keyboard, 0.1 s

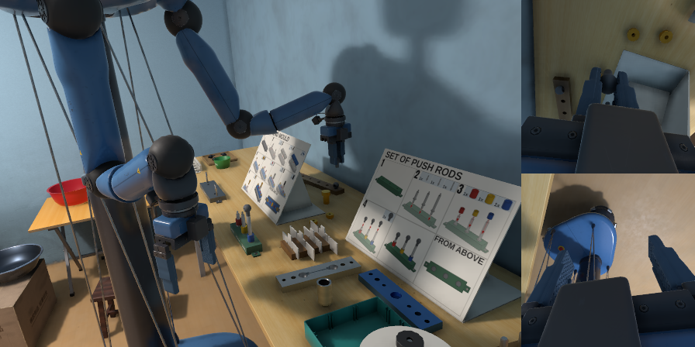R -169 377 612, 0 100 0, -54 0 -84, 94. L 226 375 1232, 1 100 0, -90 1 -44, 19. Base. Camera 573, -3 31 95, 100 10 0

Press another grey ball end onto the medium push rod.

L> a16 s17 x9
